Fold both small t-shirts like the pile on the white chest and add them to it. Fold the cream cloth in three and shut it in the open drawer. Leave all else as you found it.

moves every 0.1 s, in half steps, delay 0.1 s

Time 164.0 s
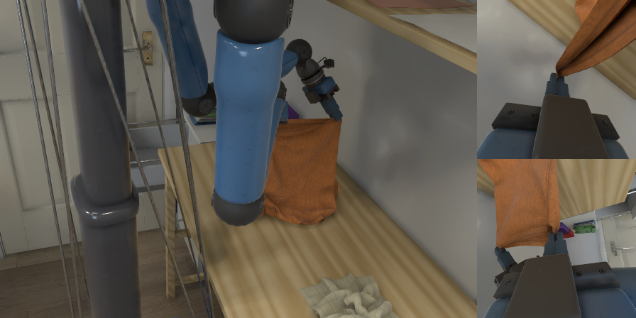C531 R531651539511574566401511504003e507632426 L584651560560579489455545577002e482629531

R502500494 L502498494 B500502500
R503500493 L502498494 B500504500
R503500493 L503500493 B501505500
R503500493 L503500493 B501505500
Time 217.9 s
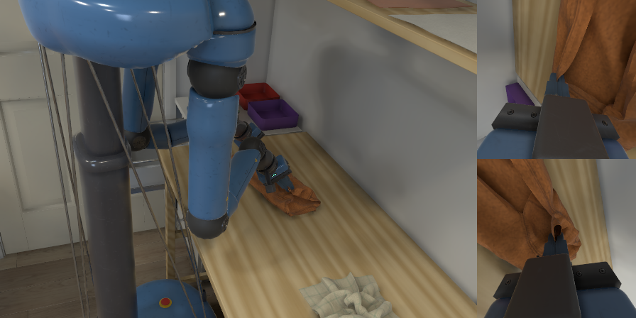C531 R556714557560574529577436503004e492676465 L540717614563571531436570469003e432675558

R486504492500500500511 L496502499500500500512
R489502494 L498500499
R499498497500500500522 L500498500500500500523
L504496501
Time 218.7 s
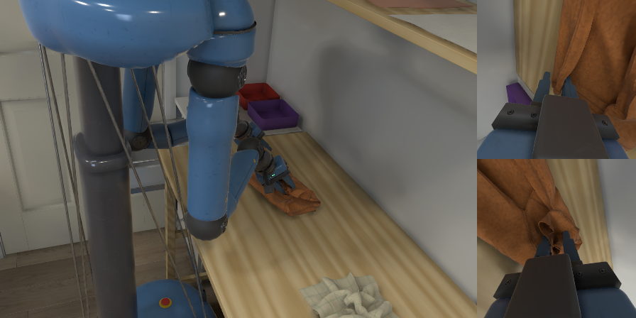C531 R555714555560574529577436503026e492676464 L540716614563571531436570469026e433675558

R500498500 L498498499
R489492494499500502500 L489492494499500502500
R480484490497500503505 L478486490498500506505
R475476488495498507500 L469480486495498507500
R473470487493496508508 L466476483492496510508
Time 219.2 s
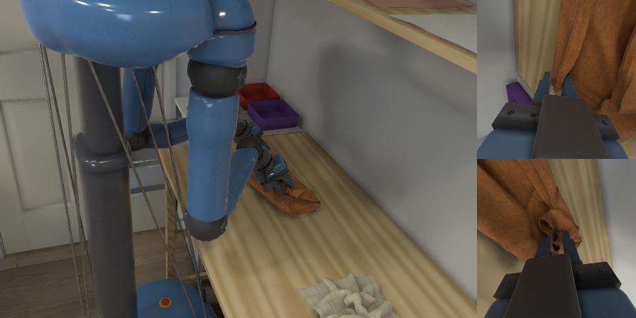C531 R553712554559575528578437504026e492676463 L538714613562572530435569469026e431674557

R478466490487490512500 L466474483485490511500
R487466495484486515503 L471474487481484512503
R493466497481484516500 L475476488480482514500
R494466498479484516503 L476476489480482514503
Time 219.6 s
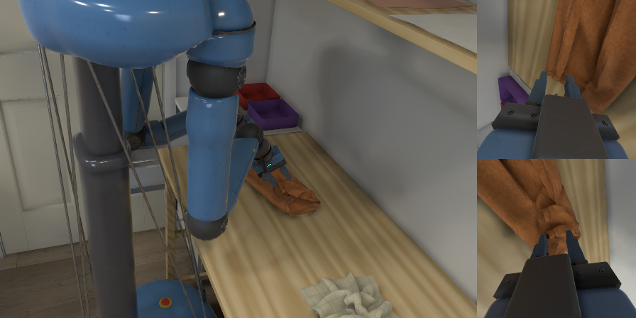C531 R548704552550582525582445514037e492676465 L530709609554580526432560457037e429674556

R496470500482484514500 L476478491480480514500
R498474506485482511500 L475480493481478512500
R502480511488480508500 L476484495482478508500
R506486517491478507503 L477488498485476507504
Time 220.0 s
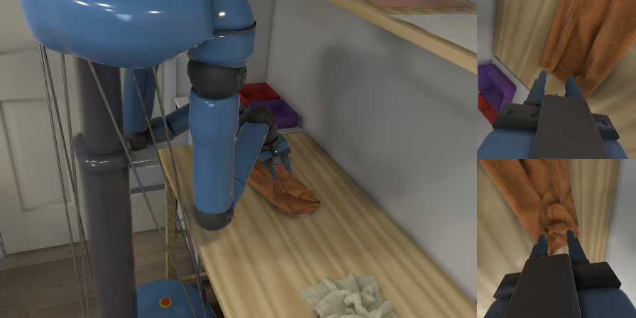C531 R547698552538590519584457533040e496676473 L525704607542588521435545438040e433675558

R508490518493478508500 L477492500485474505500
R509492521493478506500 L476492502485474505500
R509492523494478504500 L476492502485474505500
R507492520493478506504 L477492500487474506503
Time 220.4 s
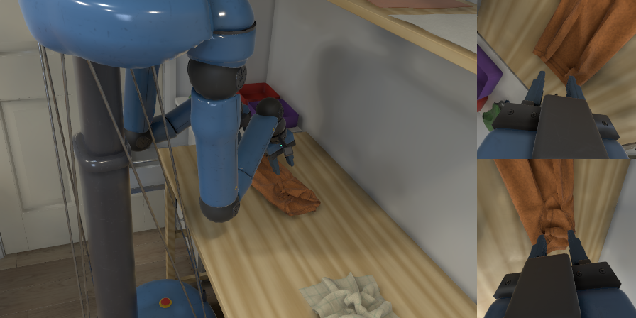C531 R549695557530593520579464549043e500675481 L519702607534592517447534422044e435675558

R509492521493478506500 L477492500487474506500
R509492521493478506500 L477492500485474505500
R507492515494482504500 L481494499488480504500
R503494510497490503500 L489496500492488503500
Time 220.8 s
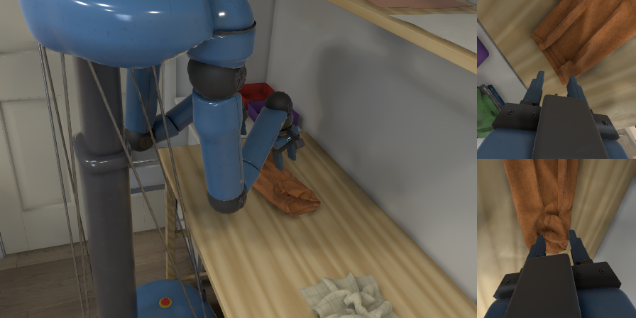C531 R551694561522596519571471564047e504673487 L514700607527595514464523410047e437675559

R500498504499496502500 L494498500497494503500
R502500501500498500500 L498498499
hold
R500498500
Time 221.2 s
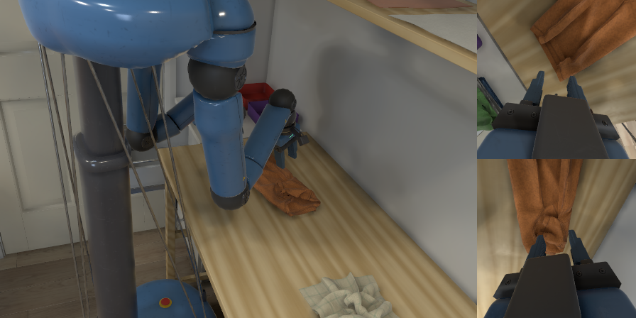C531 R552693563519596519568473568047e505673489 L512699607525596512469519407047e437675559

hold
hold
R498500512498494499500 L498500499498496499500
R495502524496484500500 L498500499496490499500
R494504534494476500500 L497500501494486498500
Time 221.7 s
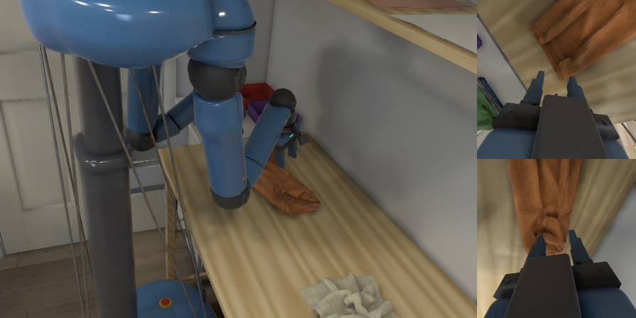C531 R551693564519596519567473570047e506672490 L512699607525596512470519406047e438675559

R493504542492472499500 L495500502493482497500
R493502547492470499500 L495500502492482499500
R493504547492470499503 L496500500492482499503
R493504547494470500500 L498498499494482498500
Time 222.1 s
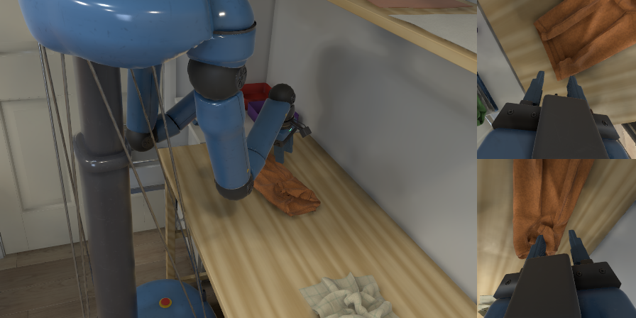C531 R550694573516597516551478583047e508670498 L512699607525596510482514403047e438675559

R493504547494470500500 L496498500494482498500
R493502547492470499500 L496498500493482497500
R491502546492470499500 L496500500493482497500
R491504546494470500500 L497500501493482497500
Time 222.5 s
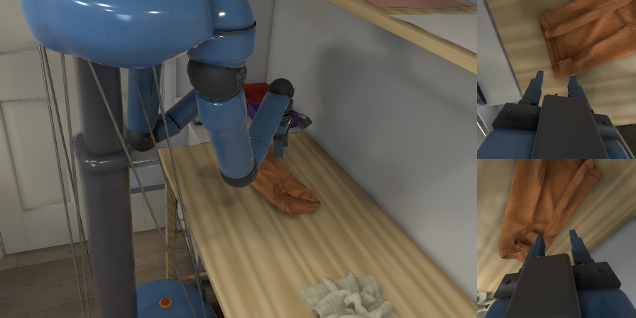C531 R549695583513598514529483594050e511666507 L511699607525596508497509400050e438675559

R491504546494470500500 L497500501493482497500
R489504547492470499500 L498498499494482500500
R485504550489470500500 L498498499494482500500
R480504552487472499500 L500500500493482497500
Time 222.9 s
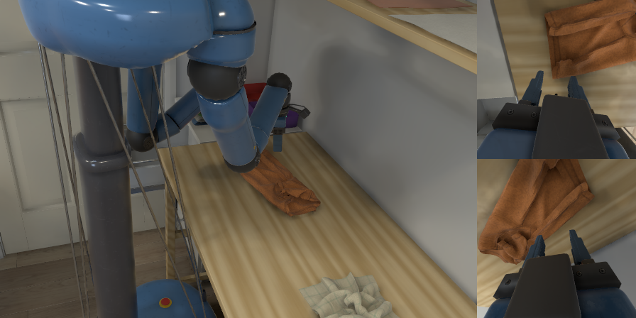C531 R547696594510599510506489599050e512660516 L510699607525597506511504401050e438675559

R478506552488472498500 L500500500493482497500
R478506552490472498500 L498500499494482498500
R478504552489472500500 L500500500494482498500
R478504554489472500500 L501500498492482499500
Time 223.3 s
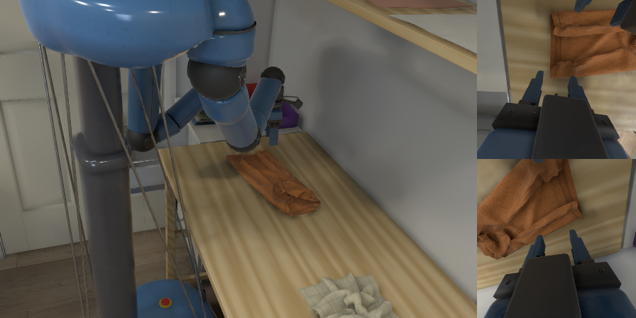C531 R542698606510599503484499599050e513651528 L510699607526596505525498403050e438675558

R478506552489472500500 L501498498492484499500
R483506540492478499500 L500498500496488499500
R488502525494486498500 L500500500498492499500
R494500511496492499500 L500500500498496499500
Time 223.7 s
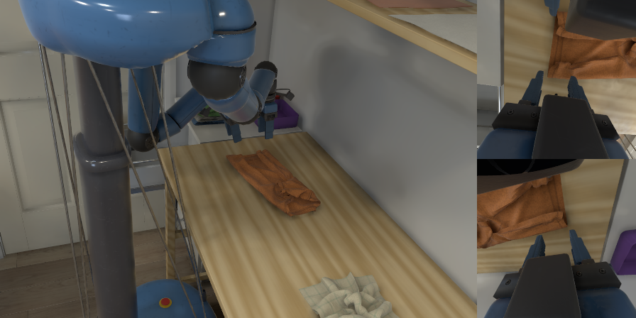C531 R538699617510599496465507593050e512636541 L510699607527596504536493407050e438675559

hold
hold
hold
R500502500
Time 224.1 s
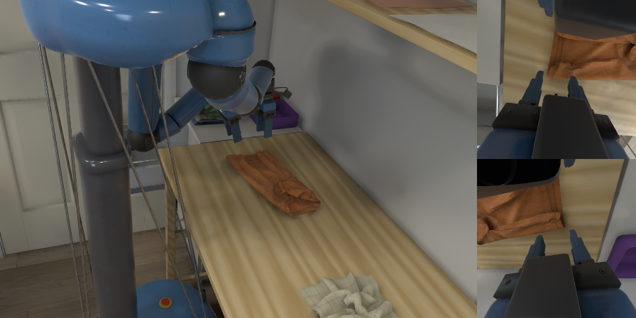C531 R537699618511599495461509592050e512633544 L510699607527596503538493408050e439675559

R500510500e500512500 L500510500e500510500
R500526500e500528500 L500526500e500528500
R500538500e500540500 L501538498e500540500
R502540501e500542500 L501542498e500542500
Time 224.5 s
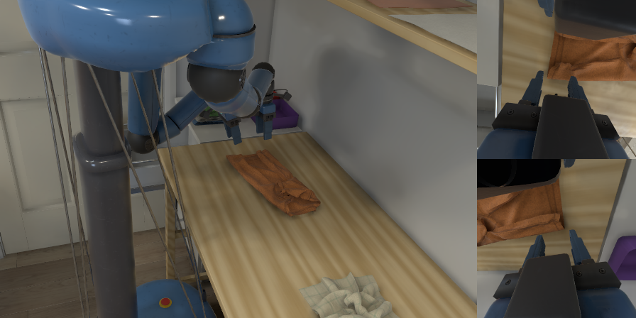C531 R537702618511599495462509592050e512635544 L510702607527596503538493408050e439678559

R500534500e500538500 L500534500e500538500
R500520500e500524500 L498520499e500524500
hold
L500500500
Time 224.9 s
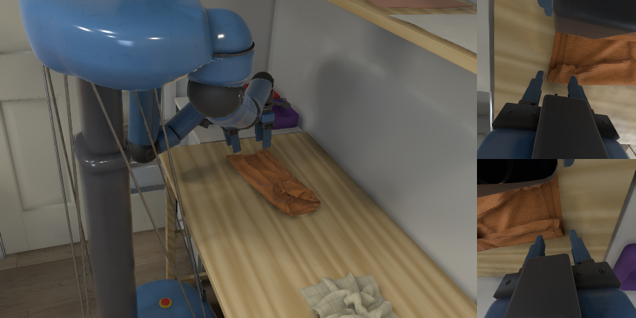C531 R537710618511599495462509592050e512643544 L510710607527596503538493408050e439686559

hold
L500500500
hold
R500510500 L500508500
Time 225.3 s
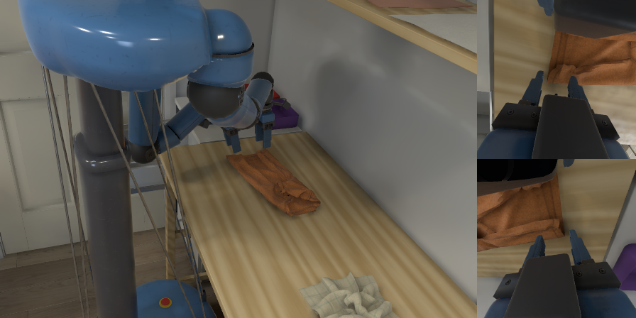C531 R537709618511599495462509592050e512643544 L510710607527596503538493408050e439686559

R503526499501500503500 L503522499500498500500
R503536497 L503534499
R503540497 L503538499
R503534499 L502532501
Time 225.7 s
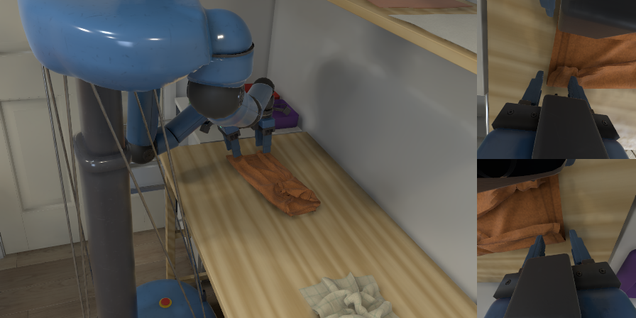C531 R538716618509599495461508592050e513642544 L511715607527596503539493408050e437686558

R500522500 L500520500
R499512502 L498512499
R500510500 L498510499
R501508498500500500493 L501508498500500500493
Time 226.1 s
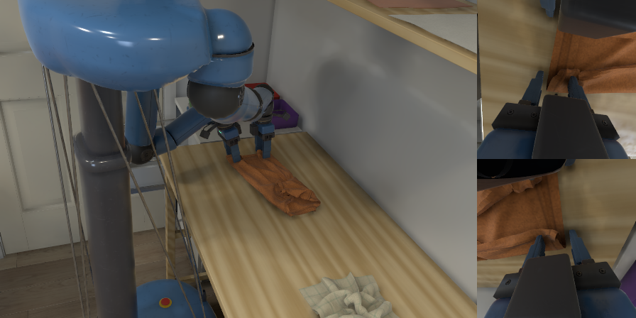C531 R538720618509599495462508592050e513638546 L511720607527596504539493408050e436686557

R501504496 L504504495
R503504493500500500487 L504502495500500500487
R504504491 L502502494
R504504491500500500486 L503502493500500500490
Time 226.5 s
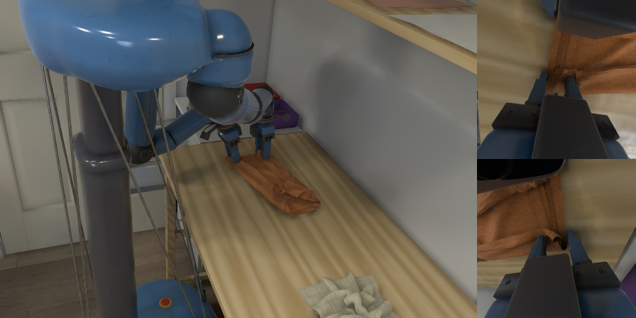C531 R538721617509599495461508592039e513639546 L511720606527596503539492408037e435685556

R503502493 L503502493
R503504493500500500490 L502502494500500500496
R505504493 L502502494
R503504493500500500496 L502502494500500500493
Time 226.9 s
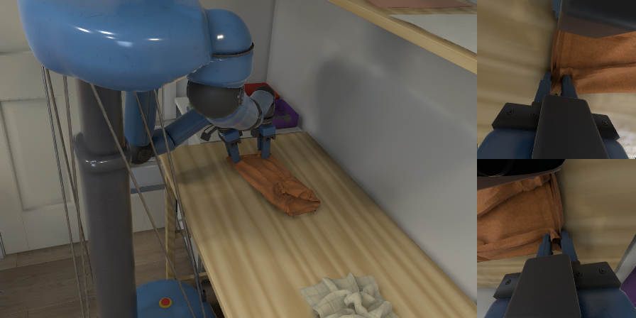C531 R539721615510599496461508592021e513644543 L512720605527596503539492408023e435685556

R504504491 L505502493
R504504491500500500492 L505504493502500501494
R504504491 L502504494
R503506493498500499495 L503504493499500502494
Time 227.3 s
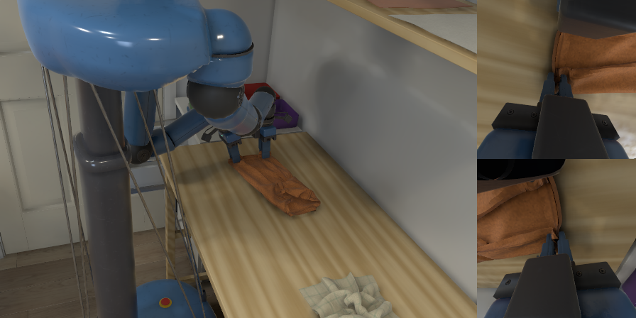C531 R539721614510599496461507592011e513647541 L513720603527596504539493408012e434685556

R505506491498500499495 L503504493497500501494
L502504494
R502506494 L501504496500500500500
hold
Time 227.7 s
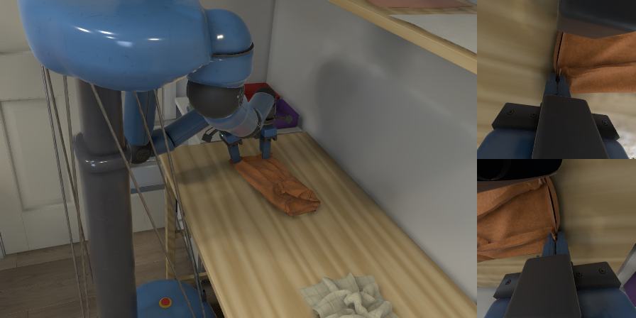C531 R540721613510599496461508592006e513648540 L513720602527596504539492408006e434685557

L498504499499500502490
hold
hold
R501492496502500501500 L501490498501500496500
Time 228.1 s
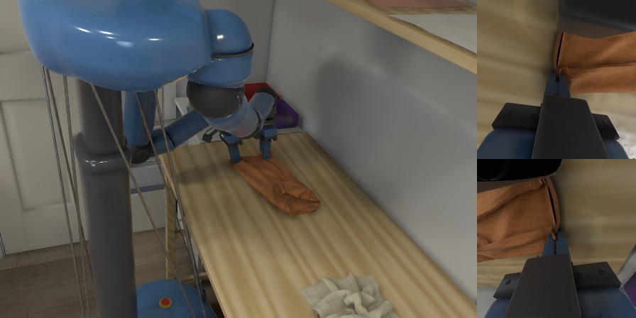C531 R540721613510599496461508592006e513649540 L513720602527596504539493408005e434685557

R502476494505502504500 L501476496505500491500
R505468491507502505500 L503468493506500489500
R507464488507500503500 L507462488506500489500
R508462484507500503500 L509462482508500490500
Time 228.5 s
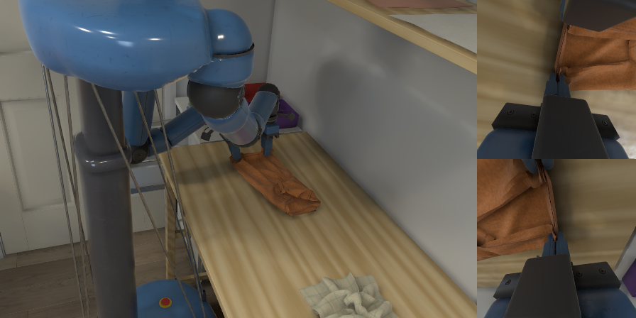C531 R541715611507600499462503592006e513653536 L514715601533594507539494408005e431685555

R512462481509500505500 L510464480507498492500
R513464477511500506500 L514464475507498494500
R515464472511502506500 L518464470507498494500
R520464465511502506500 L520464465507498494500
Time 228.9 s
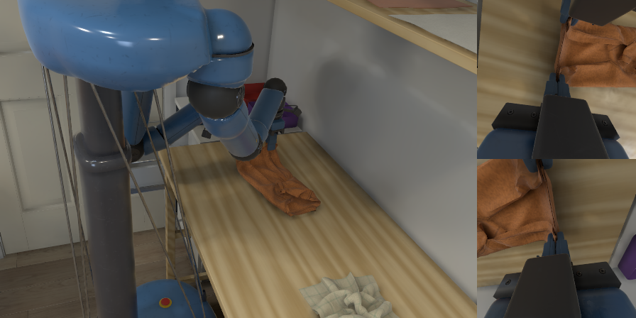C531 R543707607504600507462495592006e514660529 L516706596538592513539497408005e428684556

R521466461511500504500 L522466459508498497500
R525468458513500505500 L526468454508498497500
R526470454512502507500 L529470453507498498500
R529474451512502507500 L530474449506498500500
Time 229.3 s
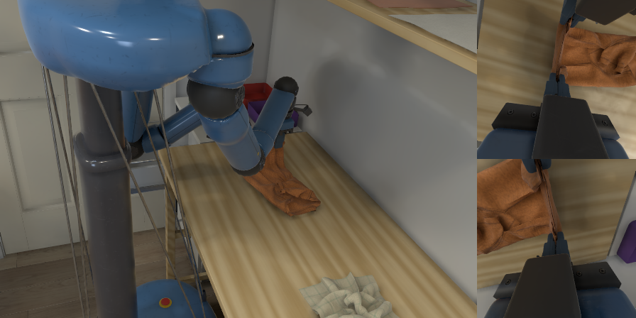C531 R548699598500599517463484592006e516667520 L522699587541589519541501409005e428685561

R531478447512500507500 L531478446506498500500
R531482446514500508500 L533484442506496500500
R529488447514502508500 L529488445506496502500
R518494468 L517492466
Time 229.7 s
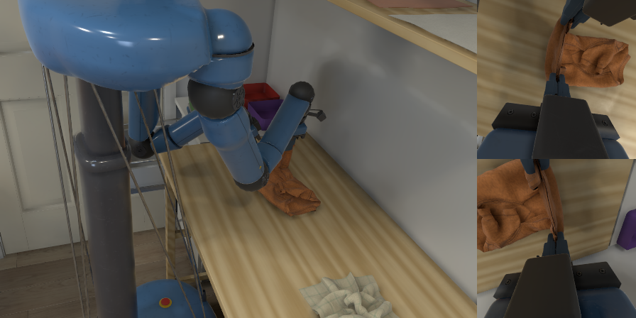C531 R555694586495596527465473590006e519672510 L529694574540588525544506410005e437686566

R505498491 L506498489
hold
L497500503500500500500
hold
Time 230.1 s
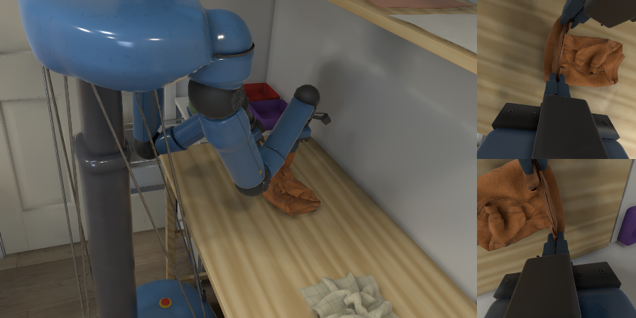C531 R556694583494595529466471589006e520674507 L530694572539588526544507410005e442686566

hold
R503500499 L503500499
R504500501 L504500501 B499500500
R505498504 L506500507 B497499500
